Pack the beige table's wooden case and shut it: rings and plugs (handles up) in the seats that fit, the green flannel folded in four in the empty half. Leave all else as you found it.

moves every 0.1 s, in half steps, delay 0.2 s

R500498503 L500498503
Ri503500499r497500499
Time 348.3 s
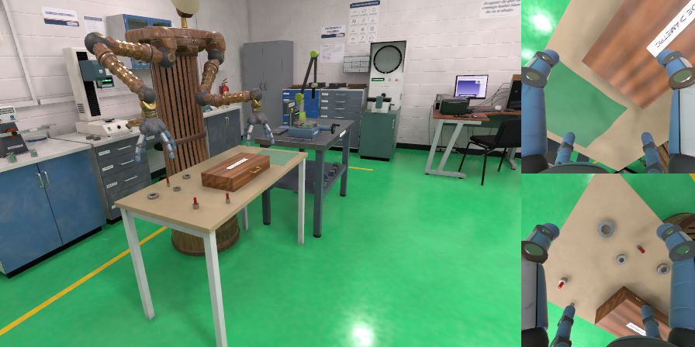C520 R365597604500600500555500583195t500390679i609500679m500609679r391500679e295466653 L492613712500600500445500417195t500610679i610500679m500390679r390500679e399548761

Ri513500494r487500494
Ri523500489r477500489
Ri526500486r474500486
Ri522500486r478500486
Ri515500489r485500489
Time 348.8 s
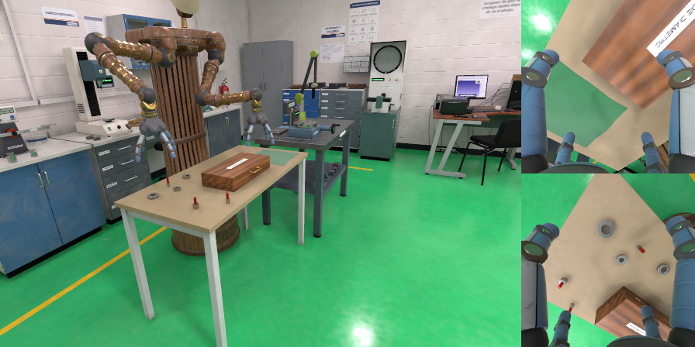C520 R365597604500600500555500583195t500390679i626500672m500609679r374500672e295466653 L492613712500600500445500417195t500610679i610500679m500390679r390500679e399548761

hold
Ri504500496r496500496
Rt500501500 Li499500500m500501500r501500500
R498496504500514500500t500506500m500494500 Lt500494500i494500500m500506500r506500500
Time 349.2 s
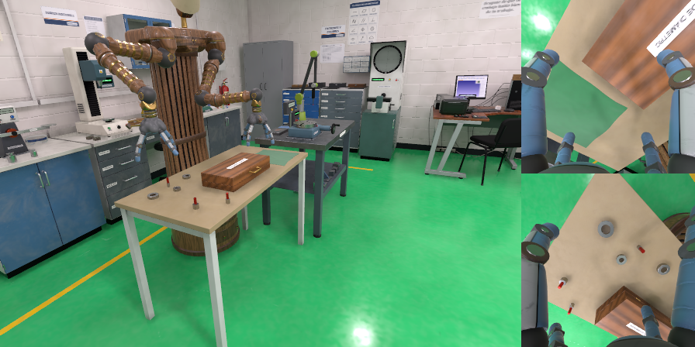C520 R365597604500600500555500583195t500390679i644500659m500609679r356500659e295466653 L492613712500600500445500417195t500610679i610500679m500390679r390500679e399548761

R498496504500536500500t500511500m500489500 Lt500488500i488500500m500512500r512500500
R500498503500560500500t500511500m500489500e507500496 Lt500489500i488500500m500512500r512500500
R500498503500578500500t500509500m500489500 Lt500491500i489500500m500511500r511500500
R500496503499588501500t500506500m500489500e513496494 Lt500494500i489500500m500511500r511500500
